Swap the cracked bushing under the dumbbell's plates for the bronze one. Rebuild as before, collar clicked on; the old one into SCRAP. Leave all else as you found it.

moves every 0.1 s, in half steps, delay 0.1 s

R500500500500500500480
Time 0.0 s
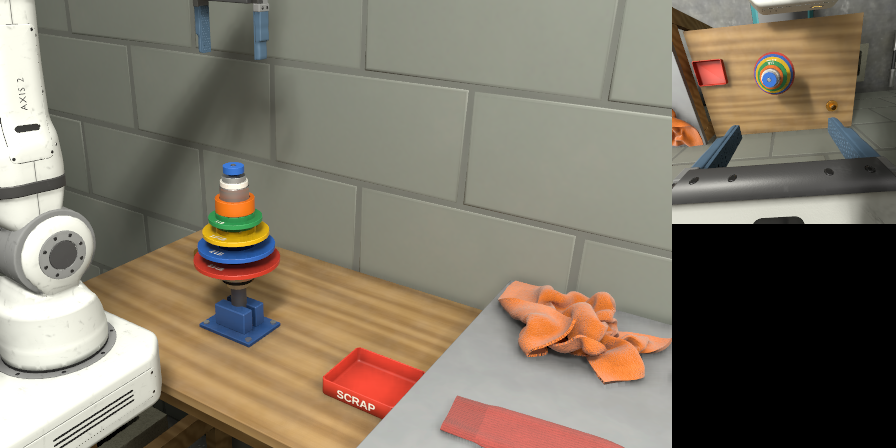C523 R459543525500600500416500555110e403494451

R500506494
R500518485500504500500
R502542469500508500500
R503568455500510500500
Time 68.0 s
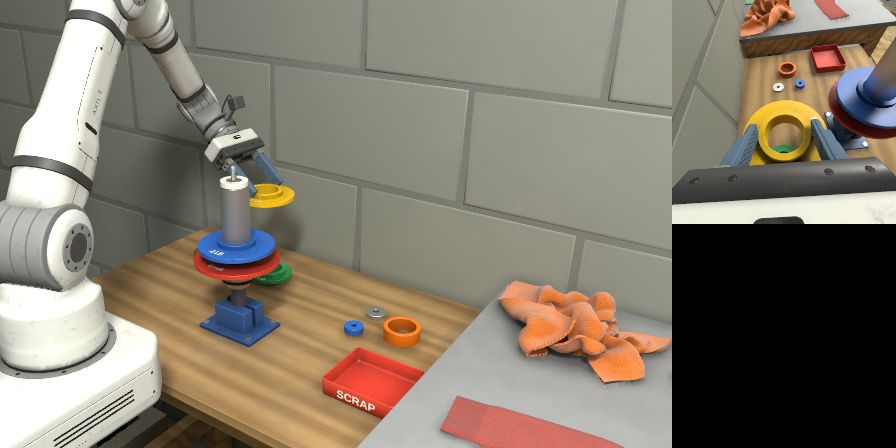C523 R469614556564562455444499417066e417515511

R502616514499494498500
R502614510499494498500
R500598504500494500500
R498578501
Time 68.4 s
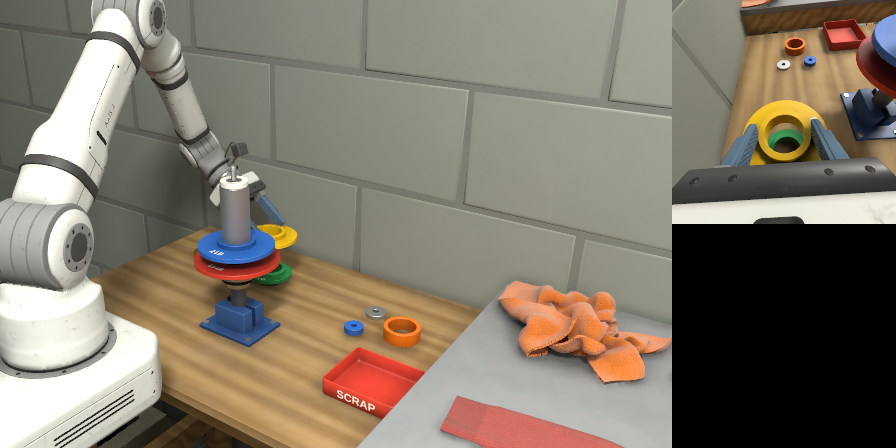C523 R470638559567561458447500415066e419528525

R497552499500498500500
R497534499
R497516499
R500508500500500500524
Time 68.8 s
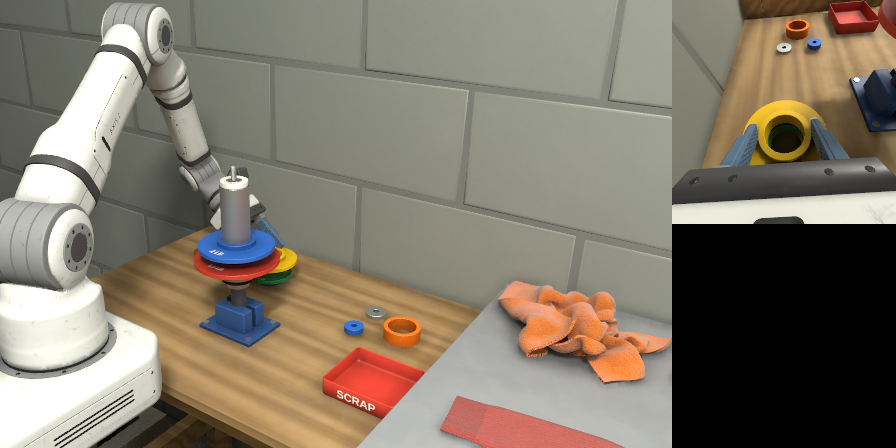C523 R470649559567562459449500414066e420535530

R500502500
R500500500
R499500498
hold
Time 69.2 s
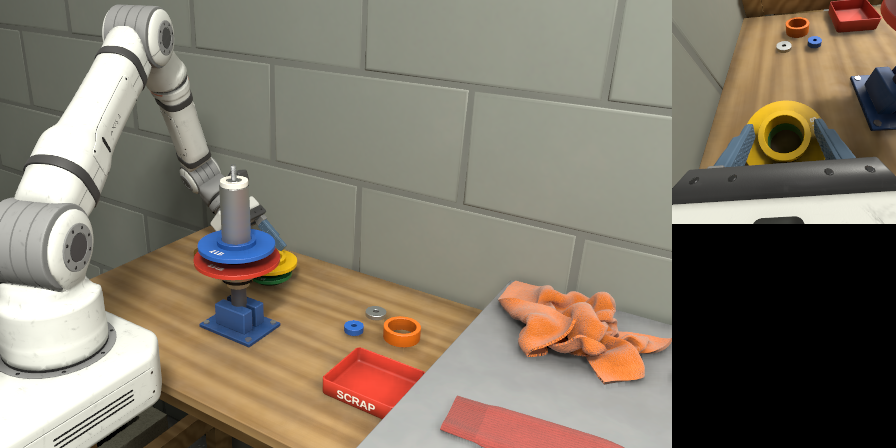C523 R470650559567562459449500414080e420536531

hold
hold
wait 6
R500484500
R499464498
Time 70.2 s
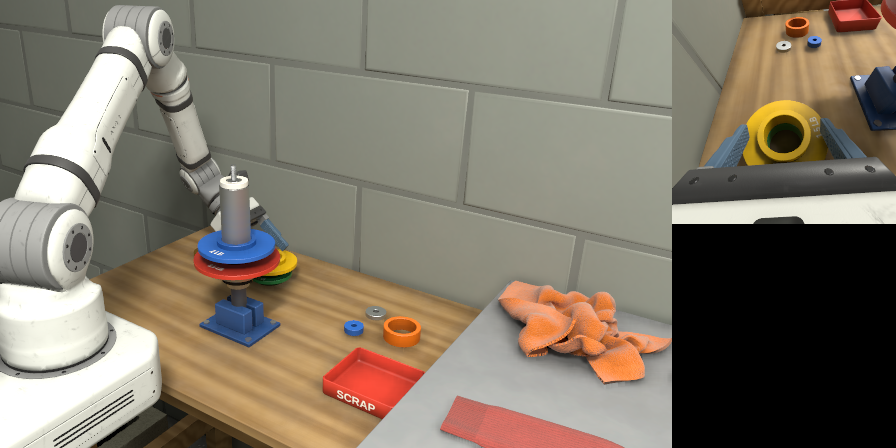C523 R470650559567562459449499414090e420536531

R495432493500504500500
R487408484500508500500
R474396470500512500500
R463400453500512500500
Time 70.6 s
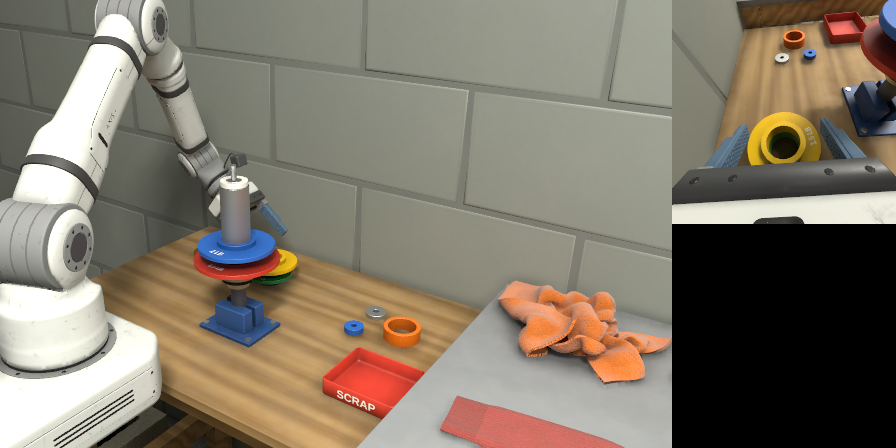C523 R468636557566562457446500416090e418525522

R452414438500512500500
R443426426500512500500
R438440418500514500500
R437450411498514501500
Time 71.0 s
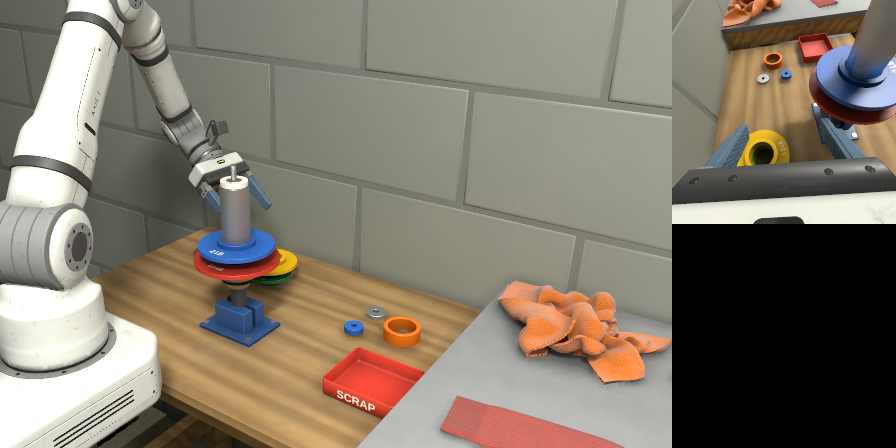C523 R460621546563562453440500420090e413515512

R444462406498512501500
R454470406497512499500
R480488422499510498500
R509504438
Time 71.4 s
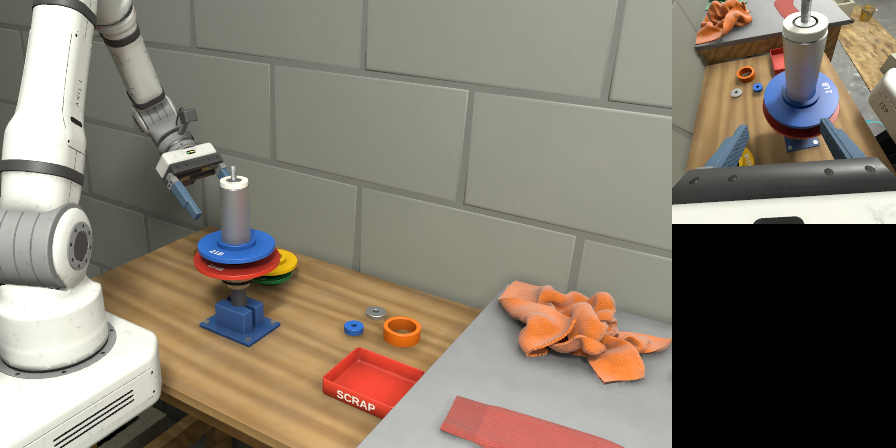C523 R449612528559562448434500425090e408506498

R537520443498504501500
R552528442
R551528451
R539520464
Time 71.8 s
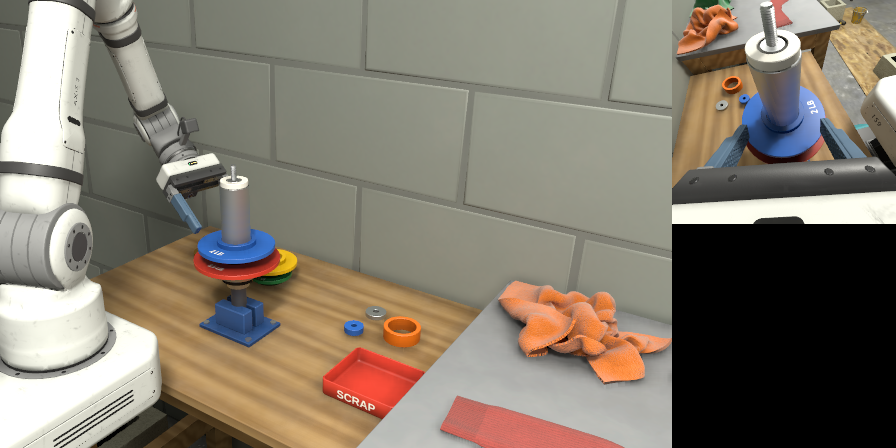C523 R454615516557561446431499427090e411504493

R523512477
R514506486500500500460
R507504495500500500460
R504500498502500499460
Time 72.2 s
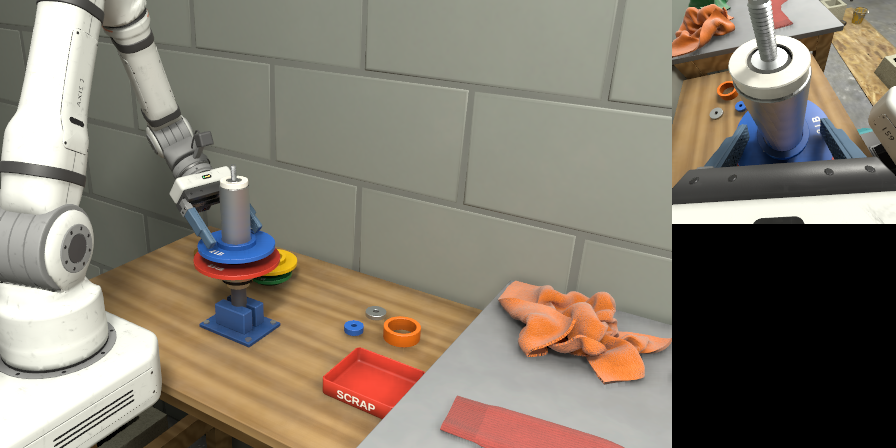C523 R460618510557562445431499427090e414504493

R502500499
R501500497500500500460
R500500500500500500460
R500500500500500500490
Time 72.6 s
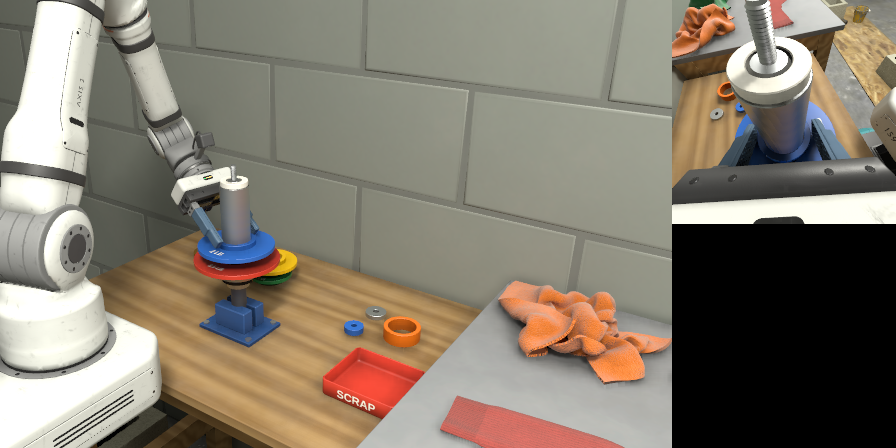C523 R461618510557562446431500427067e414504492

R500500500500500500490
R500500500500500500490
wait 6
R500482500
R500462500
R499430498
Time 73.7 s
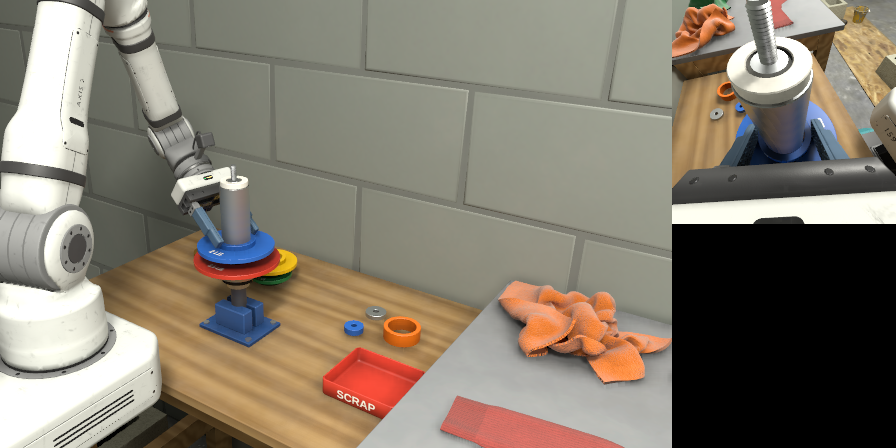C523 R461618510557562446431500427066e414503492

R497406499
R498394501
R498394501
R498398501
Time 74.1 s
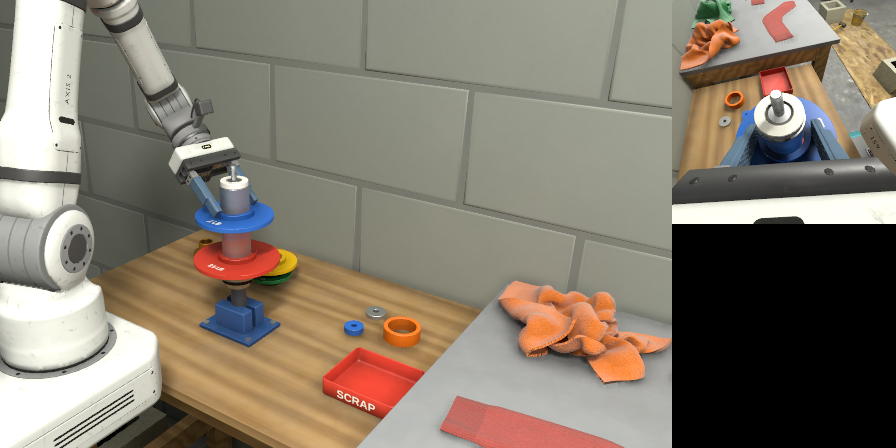C523 R461602510557562446431500427067e411498479

R497398499
R499402498
R499408503
R504422524499498498500
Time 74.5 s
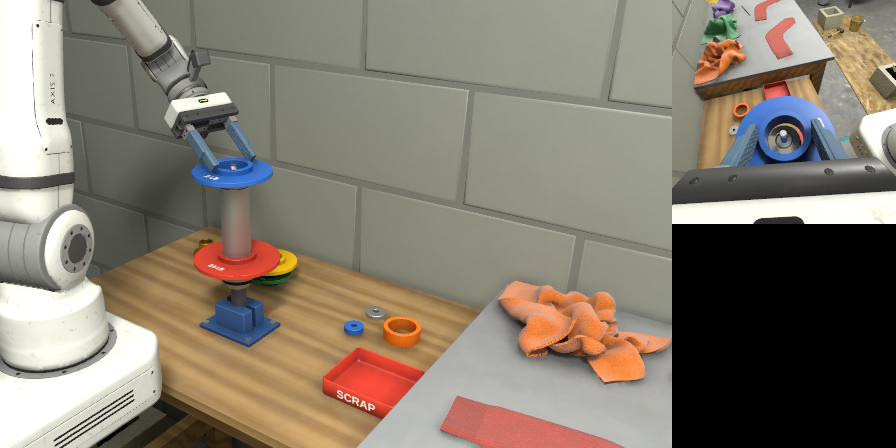C523 R461582510557562446431500427067e407495466

R511440552499496498500
R516464584500494500500
R520488604500492500500
R521518613499492498500
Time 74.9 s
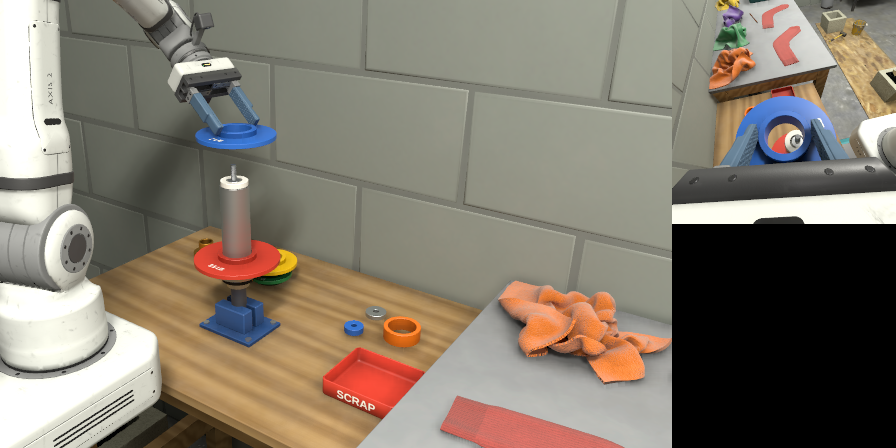C523 R462570519558562447433500426066e407495467

R519544609499492498500
R518568596499492498500
R516582584500490500500
R513596568500492500500
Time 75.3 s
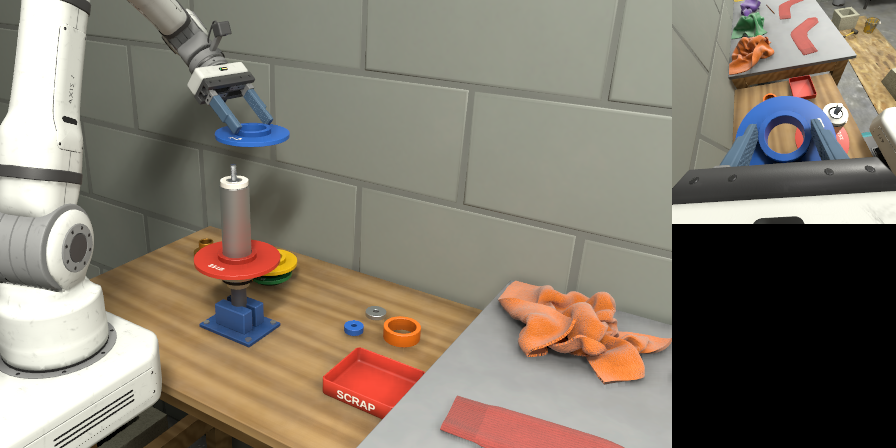C523 R467580542561562451437500422066e413503492

R509602559500492500500
R508610546499492498500
R505612539499492498500
R505616528499492498500
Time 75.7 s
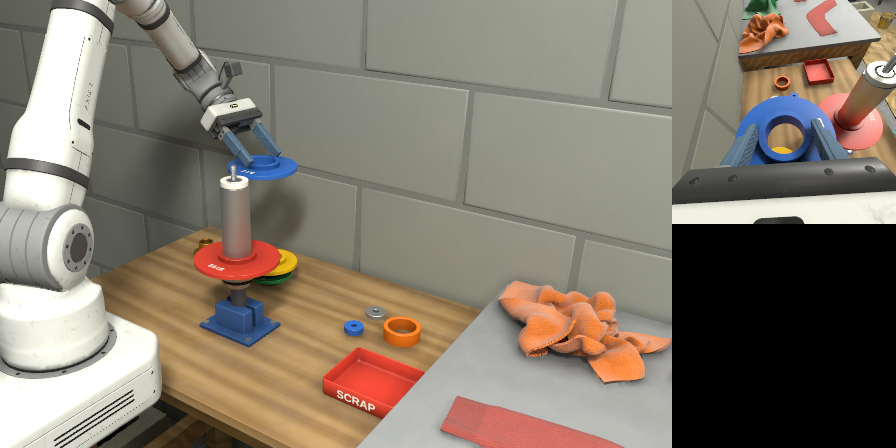C523 R469598553563562454441499419066e415510504

R503616523500492500500
R502618516500492500500
R500614511500492500500
R500604504499494498500
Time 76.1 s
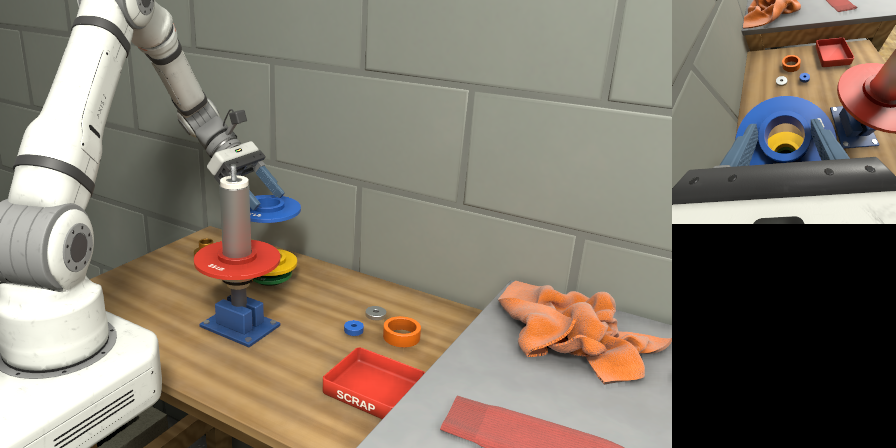C523 R470622558566562457446499416066e418520517

R498584501499496498500
R497558499
R497534499500498500500
R497514499
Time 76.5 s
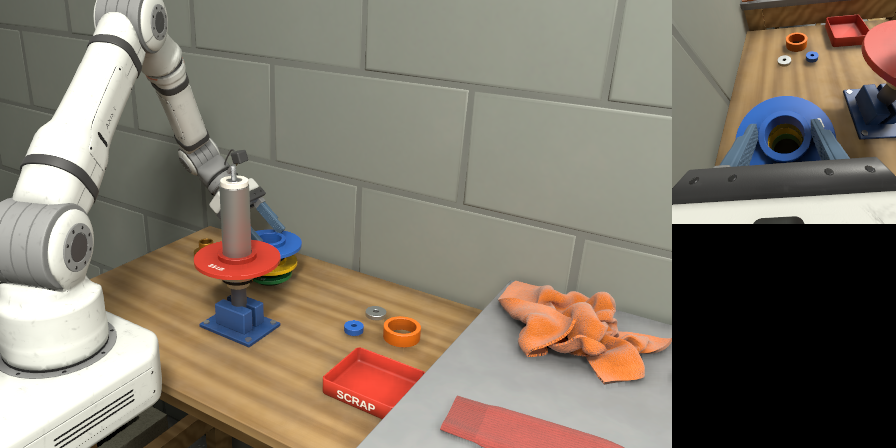C523 R470640559567562459448499414066e419530527

R499508498500500500524
R499504498
R499504498
hold
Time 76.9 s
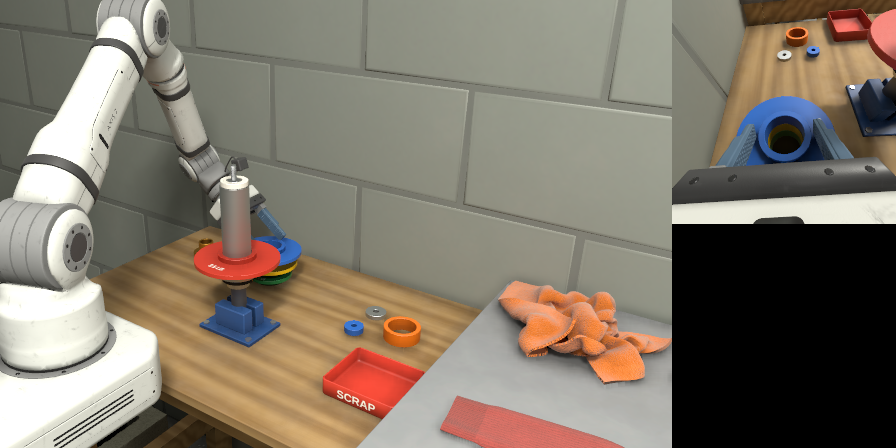C523 R470643559567562459448500414077e420532528

hold
hold
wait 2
R500484500
R499468498
